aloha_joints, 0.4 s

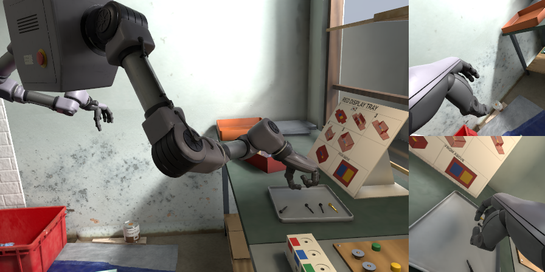R joints -16 37 99 -4 -62 70, 395 -551 48, 5 -7 -100, 62 -78 9, 5, tips 15 32 108, 22 61 109, 5 44 74, -11 40 66, -27 38 59. L joints -49 64 134 -17 -57 90, 350 411 170, 22 8 -97, -91 -34 -24, 70, tips 15 -4 124, 24 -89 125, 5 -89 125, -15 -90 122, -37 -90 109. Torso joints 452. Base. Camera -450 -877 450, 74 62 -25, 63 -77 -5
[-0.857, 1.126, 2.346, -0.290, -0.991, 1.568, 0.73, 0.015, -0.004, 0.124, 0.024, -0.089, 0.125, 0.005, -0.089, 0.125, -0.015, -0.090, 0.122, -0.037, -0.090, 0.109, -0.274, 0.646, 1.734, -0.066, -1.090, 1.225, 0.05, 0.015, 0.032, 0.108, 0.022, 0.061, 0.109, 0.005, 0.044, 0.074, -0.011, 0.040, 0.066, -0.027, 0.038, 0.059, 0.452, 0.000, 0.000, 0.000]

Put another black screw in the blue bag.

[-0.843, 1.098, 2.348, -0.283, -0.994, 1.533, 0.73, 0.015, -0.005, 0.124, 0.025, -0.089, 0.125, 0.005, -0.089, 0.125, -0.015, -0.090, 0.122, -0.037, -0.090, 0.109, -0.401, 0.747, 1.714, -0.060, -0.984, 1.366, 0.05, 0.016, 0.033, 0.108, 0.022, 0.061, 0.109, 0.005, 0.043, 0.073, -0.011, 0.040, 0.066, -0.027, 0.038, 0.059, 0.452, 0.000, 0.000, 0.000]
